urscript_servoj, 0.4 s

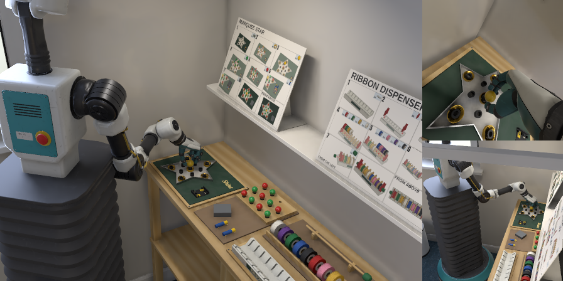R joints 19 -1 71 -29 -64 51, 532 -294 55, -1 0 -100, 72 -70 0, 30, tips 14 25 124, 24 70 126, 6 70 125, -10 42 56, -22 42 51. Torso joints 447. Base. Camera -1188 -743 1160, 85 18 -49, 21 -98 1
servoj([0.3240, -0.0146, 1.2378, -0.5063, -1.1232, 0.8908])
rq_move(174)
set_thumb([0.014, 0.025, 0.124])
set_index([0.024, 0.070, 0.126])
set_middle([0.006, 0.070, 0.125])
set_ring([-0.010, 0.042, 0.056])
set_little([-0.022, 0.042, 0.051])
set_torso([0.447])
set_base([0.000, 0.000, 0.0000])

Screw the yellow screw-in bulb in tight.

servoj([0.2662, 0.1486, 1.3979, 0.1307, -1.0248, 0.0048])
rq_move(157)
set_thumb([0.015, 0.021, 0.124])
set_index([0.024, 0.073, 0.126])
set_middle([0.006, 0.074, 0.125])
set_ring([-0.010, 0.040, 0.064])
set_little([-0.021, 0.039, 0.056])
set_base([0.000, 0.000, -0.0001])
